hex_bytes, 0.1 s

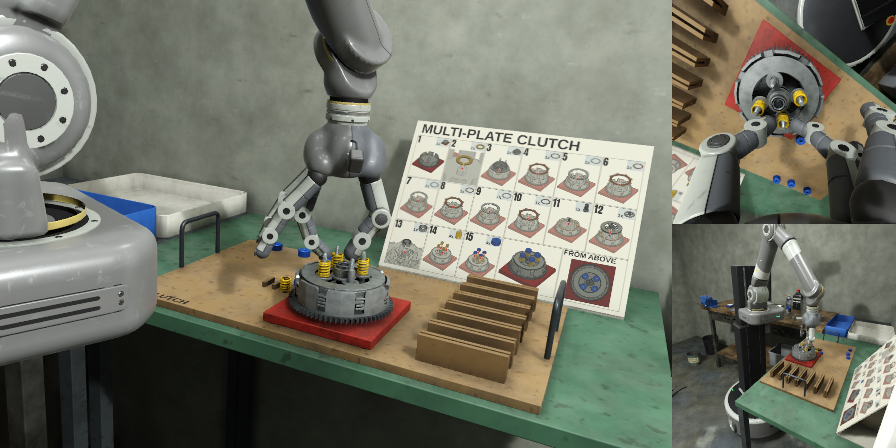R 21 250 833, 0 100 0, -100 0 -8, 17, tips 0 -22 176, 30 105 171, 0 19 178, -30 105 171. Camera 360, 2 25 97, 100 -7 0

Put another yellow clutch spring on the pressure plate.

7DC82D7667FD8018E4D408008008008008727B48008217F98008727B4
